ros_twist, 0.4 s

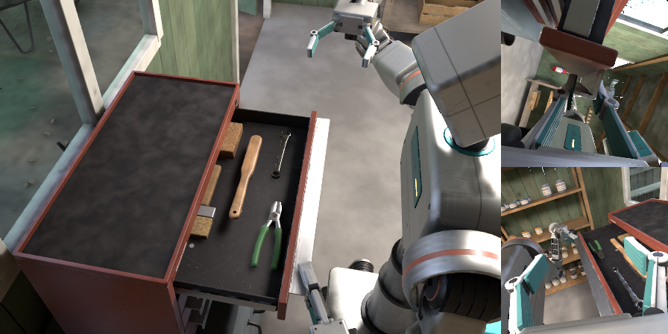R 330 -158 1405, 19 97 -14, 98 -20 -5, 117. L 330 305 1212, 38 -92 -6, 11 -2 99, 26. Camera 345 769 1989, 14 -68 -72, -98 -20 0

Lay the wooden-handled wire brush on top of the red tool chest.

right_twist: {linear: {x: 0.154, y: 0.140, z: -0.106}, angular: {x: -0.65, y: 0.01, z: 0.21}}
right_gripper: {position: 0.087}
left_twist: {linear: {x: 0.000, y: 0.000, z: 0.000}, angular: {x: 0.00, y: 0.00, z: 0.00}}
left_gripper: {position: 0.000}
